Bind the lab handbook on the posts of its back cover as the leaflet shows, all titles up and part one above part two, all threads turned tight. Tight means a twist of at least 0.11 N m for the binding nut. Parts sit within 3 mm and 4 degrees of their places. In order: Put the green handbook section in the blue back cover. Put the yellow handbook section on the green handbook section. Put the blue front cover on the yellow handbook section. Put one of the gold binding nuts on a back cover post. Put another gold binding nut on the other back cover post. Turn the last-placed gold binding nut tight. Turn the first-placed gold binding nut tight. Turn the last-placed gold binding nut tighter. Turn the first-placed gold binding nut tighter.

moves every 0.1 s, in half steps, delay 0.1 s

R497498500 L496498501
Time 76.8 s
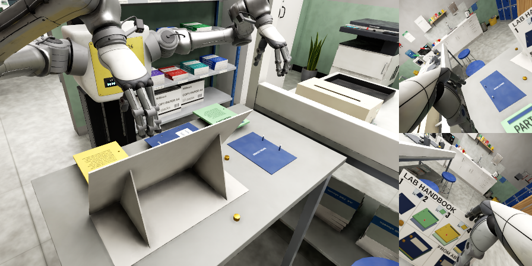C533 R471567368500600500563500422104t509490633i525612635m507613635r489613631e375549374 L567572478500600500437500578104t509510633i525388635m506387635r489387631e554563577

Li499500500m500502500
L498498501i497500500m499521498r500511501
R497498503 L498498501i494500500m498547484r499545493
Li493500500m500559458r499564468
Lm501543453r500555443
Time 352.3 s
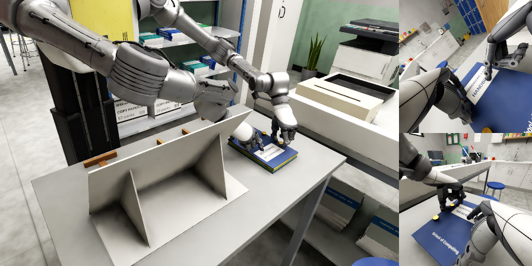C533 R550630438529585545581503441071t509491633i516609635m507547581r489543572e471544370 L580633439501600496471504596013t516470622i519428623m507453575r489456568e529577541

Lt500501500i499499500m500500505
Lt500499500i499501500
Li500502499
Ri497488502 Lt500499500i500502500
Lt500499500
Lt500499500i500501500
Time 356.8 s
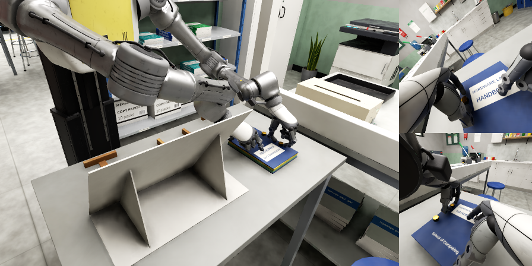C533 R550630438529585545581503441071t509491633i516609635m507547581r489543572e471544370 L583632440502600498426503568014t516470622i518428624m507453580r489457571e520590535

Lt501495500i501505500
R493522501 Lt501495500i500505500
Lt500499500i500505500
Lt500501500i500505500
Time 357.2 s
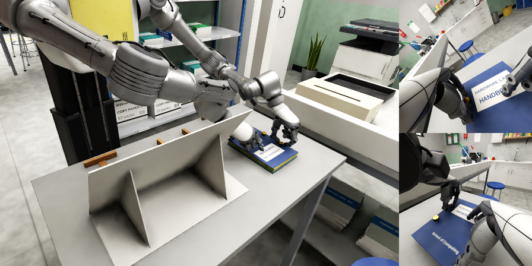C533 R550630438529585544581503441071t509491633i516609635m507547581r489543572e471544370 L584632440502600498427503568006t517466622i519434624m507453580r489457571e520590535

Li501505500
Lt501493498i501505497m500500499r500499499
Li501504497m500500498r500499498
Lt501492498m500500497r500499497
Li500503499
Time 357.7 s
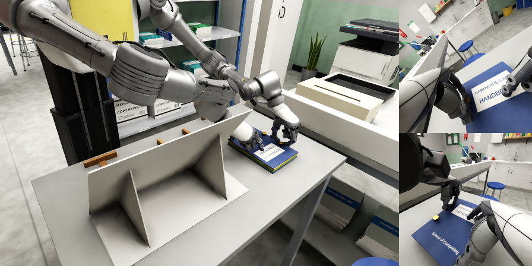C533 R551630438529585544581503441071t509491633i516609635m507547581r489543572e471544370 L584632440502600498427503568004t517465622i519438623m507453579r489456570e520589535

Ri498488502 Lm500500498
hold
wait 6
L500502500500502500500
Ri497488502 L500502500500514500500
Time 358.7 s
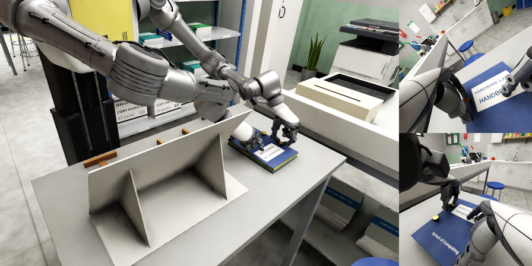C533 R550630438529585544580503441071t509491633i517609635m507547581r489543572e471544370 L584631440502600498427503568003t517465622i519437623m507453576r489456568e521589535

L502502499500528500500
L502502499500536500500
L502502499500538500500
L502502499500536500500
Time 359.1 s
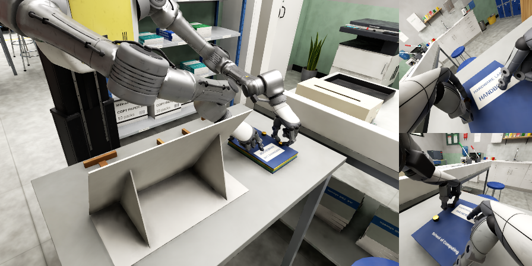C533 R550630438529585544581503441071t509491633i516609635m507547581r489543572e471544370 L584631440502600498444503583003t517465622i519437623m507453576r489456568e525584538

L502502499500536500500
L502502499500538500500
L502502499500538500500
L502504499500538500500
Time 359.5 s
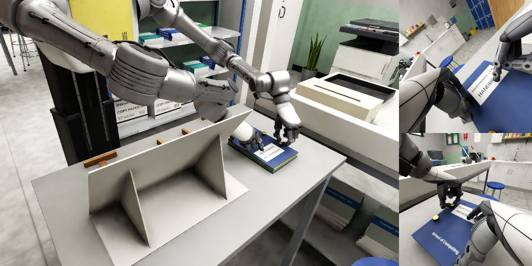C533 R550630438529585544581503441071t509491633i516609635m507547581r489543572e471544370 L584631440501600497464503593003t517465622i519437623m507453576r489456568e529578540

L499504498500538500500
L499504498500536500500
L500504497498534501500t500496499i500502499
L499504498498522501500t500499500i500501500
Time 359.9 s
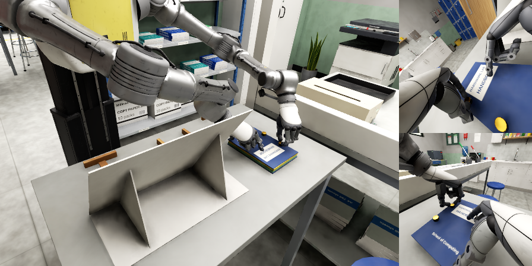C533 R550630438529585544581503441071t509491633i516609635m507547581r489543572e471544370 L584631440501600497489503599003t517464622i519437623m507453576r489456568e534572539

Lt500501500i500499500
L499504498501502502500
Lt500502500i500498500
L499502498
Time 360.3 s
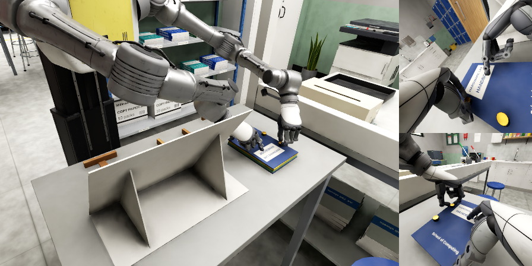C533 R550630438529585544581503441071t509491633i516609635m507547581r489543572e471544370 L584632439500600497496503600004t517465621i519437623m507453576r489456568e535570537

L497500500500492500500t499503500i499496500
L498500501502458499500t499505500i499496500
L498500501502420499500t499504500
L495498497499398498500t500502500i500497500m500500502r500500501
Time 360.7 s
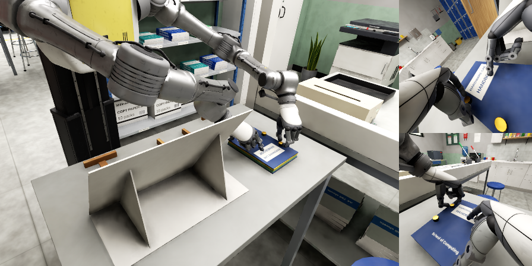C533 R551630438530585544580503441071t509491633i516609635m507547581r489543572e471544370 L584632440500600498477502597010t516469622i518433623m507453576r489456568e534571539

L495498497499394498500t500499501i500497501r500501502
L497498497499426498500m500500502r500501503
L499498498499466496500m500500502
hold
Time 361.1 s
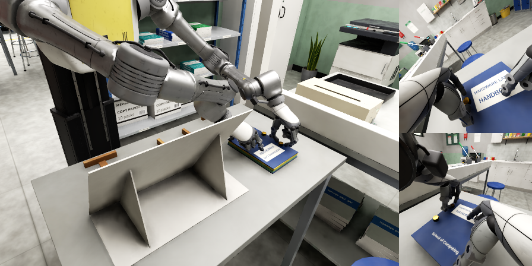C533 R551630438529585544581503441071t509491633i516609635m507547581r489543572e471544370 L584632440501600497426503568012t516469622i518429624m507453578r489457571e523587536

hold
hold
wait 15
L499502498t501497500i500502500
Lt501495500i500505500
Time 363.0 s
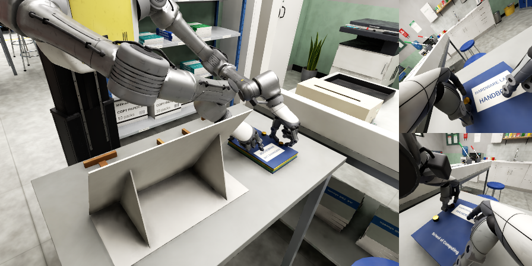C533 R551630438529585544580503441071t509491633i516609635m507547581r489543572e471544370 L584632440503600498426504567012t516469622i518429624m507453580r489457571e522588536

L500502500501500502500t501495500i500505500
L500500500t500499500i500505500
Li501505500
Li501505500
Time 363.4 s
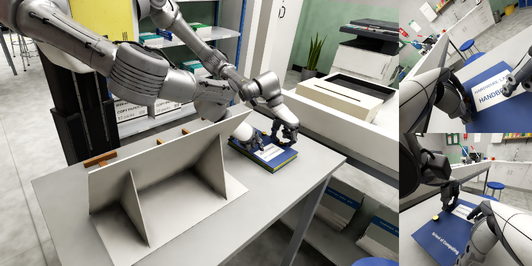C533 R551630438529585544581503441071t509491633i516609635m507547581r489543572e471544370 L584632440502600498426503567006t517466623i518435624m507453580r489457571e522588536

Lt501495498i501504498
Lt502486495i502511494m500500498r500499498
Lt502478492i503518489m500500496r500500497
Lt503477491i504519488r500500497
Lt502479492i501517490m500500497r500500497
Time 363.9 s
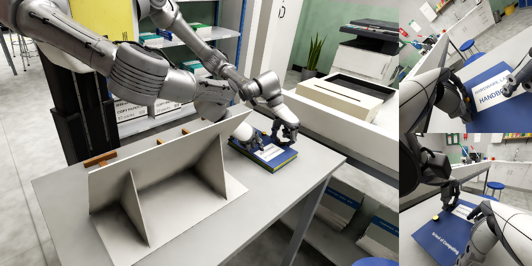C533 R550630438529585544580503441071t509491633i516609635m507547581r489543572e471544370 L584632440502600498426503567002t517464622i524438623m507453577r489456569e522588536

Lt503478491i499517490m500500497r500500497
R493524501 Lt503478491m500500497r500500497
L500504500500502500500t503478491m500500497r500499497
L501504502500510500500t503478491m500500497r500499497
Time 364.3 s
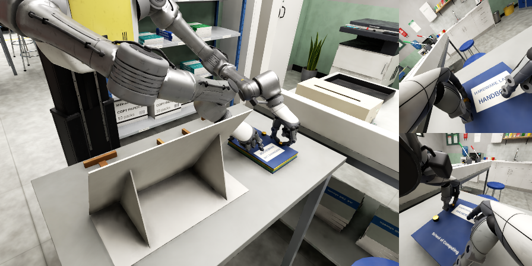C533 R550630438529585545581503441071t509491633i516609635m507547581r489543572e471544370 L583632440502600498426503567003t517464622i519438623m507453573r489456565e522588536

L501504502500520500500t503478491m500500497r500499497
L503504500502524499500t503478491m500500497r500499497
L503504500502526499500t503478491m500499497
L503504500500526500500t503478491r500499498
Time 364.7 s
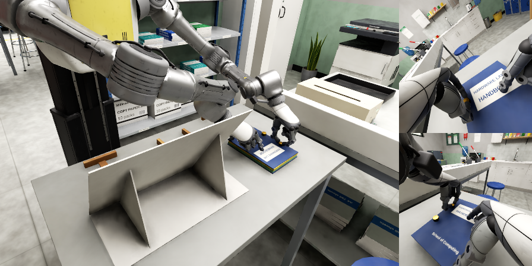C533 R550630438529585544581503441071t509491633i516609635m507547581r489543572e471544370 L583632439502600498435503576003t517464622i519438623m507453570r489455562e524585538

L504504502500526500500t503478491r500499499
L504504502500528500500t503478491m500499499
L504504502500528500500t503478491
L503504500500526500500t503478491
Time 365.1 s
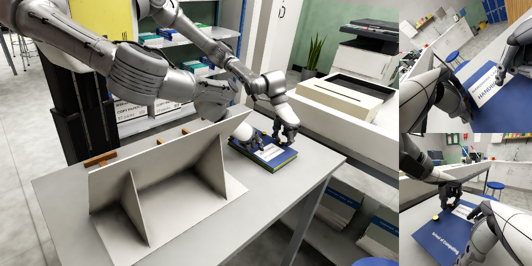C533 R550630438529585545581503441071t509491633i516609635m507547581r489543572e471544370 L583632440501600497451503587004t517464622i519438623m507452568r489454560e528580540

L503504500500526500500t503478491
L504504499499528498500t503478491
L504504499499526498500t503478491
L503504500500518500500t503478491
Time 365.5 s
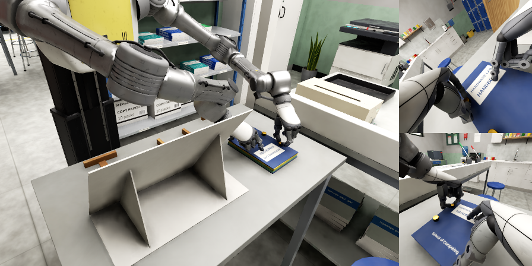C533 R550630438529585544581503441071t509491633i516609635m507547581r489543572e471544370 L583632439501600496469504595004t517464622i519438623m507451567r489454560e532573540

Lt503478491
L504504499502502499500t503478491
Lt503478491
Lt503477491
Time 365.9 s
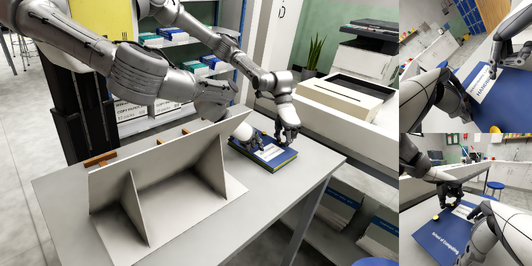C533 R550630438529585544581503441071t509491633i516609635m507547581r489543572e471544370 L583632439501600497472503596004t517464622i519438623m507451567r489454560e532573540

Lt503478491
L500500500500500500500t503477491
Lt503477491
Lt503478491
Lt503478491
Lt503478491
L499500498500500500500t503478491
Lt503478491
Lt503478490
Lt503478490
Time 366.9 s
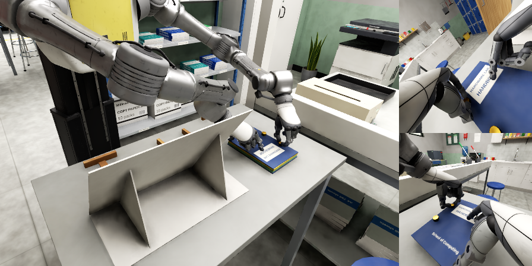C533 R550630438529585544580503441071t509491633i516609635m507547581r489543572e471544370 L583632440500600497471503596004t517464622i519437623m507451567r489454560e532573540

Lt502486495i502512494
Lt500498499i500502499
Lt500501500i500499500
hold
Lt500501500i500498500
Lt500502500
L500500500t499505500i499495500
Lt499506500i499494501m500501505r500502504
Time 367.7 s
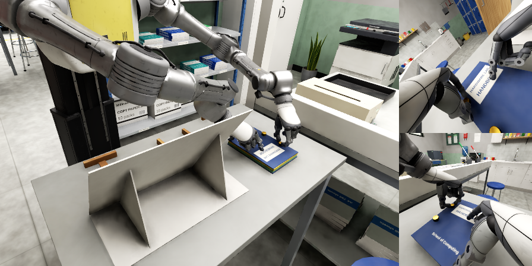C533 R550630438529585544581503441071t509491633i516609635m507547581r489543572e471544370 L583632439501600497471503596006t517466622i519436623m507451567r489454560e532573541

Lt499504500m500501506r500501506
Lt500501500i500497500m500501506r500501507
Lt500499500m499500507r500501506
Li500499500m499500506r500501505
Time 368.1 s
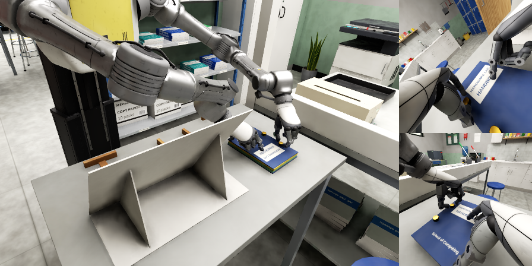C533 R550630438529585544581503441071t509491633i516609635m507547581r489543572e471544370 L583632440501600497471503596013t516471622i518430623m507452574r489455567e532573541

Lm500500505
Lm500500502
Lm500500502r500500501
hold
L499500498500498500500
L500502500500476500500
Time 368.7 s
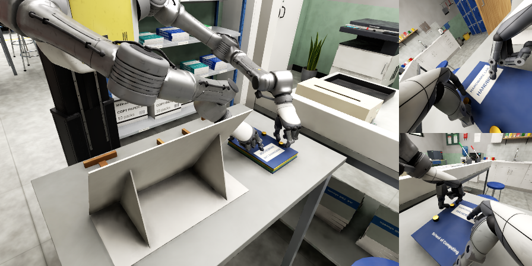C533 R550630438529585544581503441071t509491633i516609635m507547581r489543572e471544370 L583632440501600497471503596013t516470622i518429624m507453580r489456571e532573541

L503504500500448500500
L500504500500428500500
L500500500502424499500
L499500498500446497500
